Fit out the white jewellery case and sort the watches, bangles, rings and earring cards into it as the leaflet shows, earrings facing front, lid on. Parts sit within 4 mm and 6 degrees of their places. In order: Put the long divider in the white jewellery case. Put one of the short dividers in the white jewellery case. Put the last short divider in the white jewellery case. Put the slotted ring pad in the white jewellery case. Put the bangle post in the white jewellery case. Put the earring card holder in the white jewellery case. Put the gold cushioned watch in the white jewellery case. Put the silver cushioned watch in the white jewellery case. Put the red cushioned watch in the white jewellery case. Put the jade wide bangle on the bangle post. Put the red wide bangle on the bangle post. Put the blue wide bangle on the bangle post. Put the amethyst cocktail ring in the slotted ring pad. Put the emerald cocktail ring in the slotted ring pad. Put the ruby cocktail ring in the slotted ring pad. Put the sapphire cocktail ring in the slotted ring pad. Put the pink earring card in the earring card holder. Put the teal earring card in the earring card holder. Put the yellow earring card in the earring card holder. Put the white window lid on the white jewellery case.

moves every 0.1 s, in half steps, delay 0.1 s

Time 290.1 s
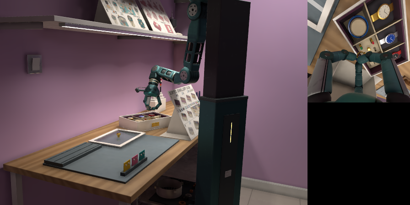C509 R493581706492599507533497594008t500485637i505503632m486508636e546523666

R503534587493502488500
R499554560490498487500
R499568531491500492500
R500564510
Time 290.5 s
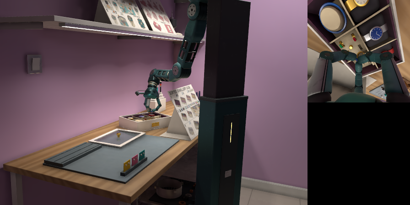C509 R494590722499600501534500594008t500485637i505503632m486508636e537518682

R501550502
R498528501
R493508508
R493496508t500505497i501501501m507495495
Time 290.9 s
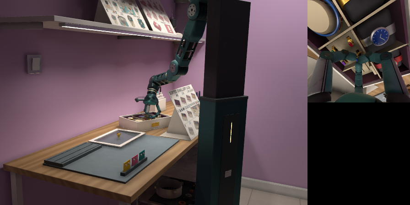C509 R493598723499600500534501594008t500485637i505503632m486508636e533514689

R495492507t500503498i504502502m505497496
R495488507m504497497
R495486507i503502502m504497497
R492488509m504497497
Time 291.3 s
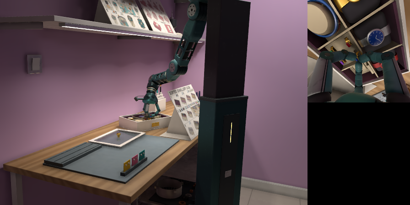C509 R492596724499600500534500594011t500485637i508505633m486508636e532514690

R490492510m504497497
R489496512m504497497
R490498510
R493500508
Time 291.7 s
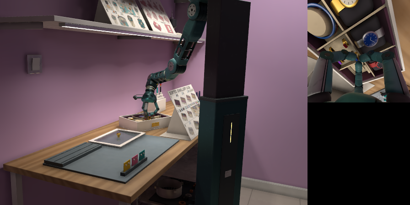C509 R490595726499600500534500594011t500485637i509505634m486508636e531513692

R498500501
R505498493
R512496486
R512502486
